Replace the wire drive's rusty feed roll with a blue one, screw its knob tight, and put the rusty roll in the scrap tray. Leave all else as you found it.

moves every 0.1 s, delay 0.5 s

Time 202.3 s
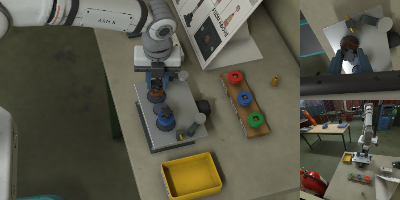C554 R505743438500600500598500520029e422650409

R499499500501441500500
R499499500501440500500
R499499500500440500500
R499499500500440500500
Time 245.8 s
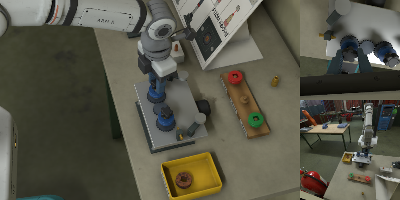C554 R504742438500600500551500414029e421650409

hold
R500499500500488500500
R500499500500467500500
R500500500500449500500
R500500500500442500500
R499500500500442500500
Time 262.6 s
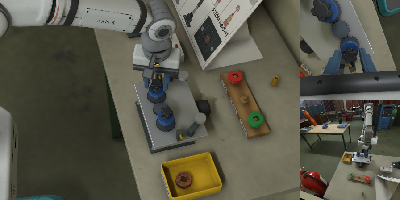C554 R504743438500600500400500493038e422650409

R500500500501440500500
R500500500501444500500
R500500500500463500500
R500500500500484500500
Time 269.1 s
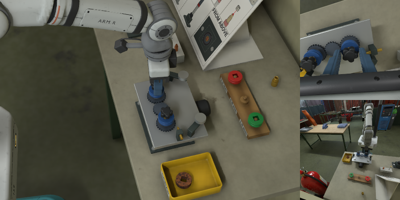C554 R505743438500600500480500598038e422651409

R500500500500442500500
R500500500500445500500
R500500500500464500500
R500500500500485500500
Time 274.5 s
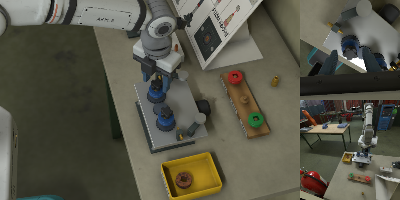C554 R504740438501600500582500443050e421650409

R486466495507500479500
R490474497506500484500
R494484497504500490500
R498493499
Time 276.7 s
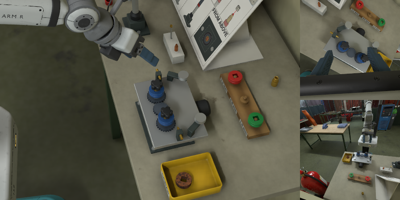C554 R496712436553582519572467440071e380640395

done
